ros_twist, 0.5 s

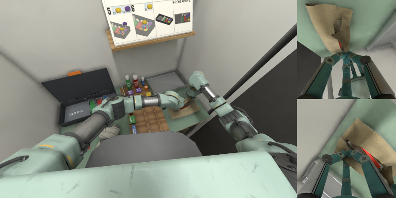R 535 -383 881, 11 -26 -96, -42 87 -28, 1, tips 0 -9 148, 8 4 149, -7 3 149. L 475 -268 905, 36 -51 -78, 76 65 -7, 0, tips 0 8 148, 6 -5 149, -3 -1 147. Base. Head -5 55. Camera 99 -9 1531, 57 -5 -82, -9 -100 0

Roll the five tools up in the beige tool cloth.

right_twist: {linear: {x: -0.043, y: -0.022, z: -0.001}, angular: {x: 0.14, y: -0.15, z: -0.27}}
right_gripper: {position: 0.032}
right_thumb: {thumb_x: 0.000, thumb_y: 0.000, thumb_z: 0.000}
right_index: {index_x: 0.000, index_y: 0.000, index_z: 0.000}
right_middle: {middle_x: 0.000, middle_y: 0.000, middle_z: 0.000}
left_twist: {linear: {x: -0.033, y: -0.009, z: -0.014}, angular: {x: 0.00, y: 0.00, z: 0.00}}
left_gripper: {position: 0.035}
left_thumb: {thumb_x: 0.000, thumb_y: 0.000, thumb_z: 0.000}
left_index: {index_x: 0.000, index_y: 0.000, index_z: 0.000}
left_middle: {middle_x: 0.000, middle_y: 0.000, middle_z: 0.000}
cmd_vel: {linear: {x: 0.000, y: 0.000}, angular: {z: 0.000}}
head: {pan: 0.00, tilt: 0.00}
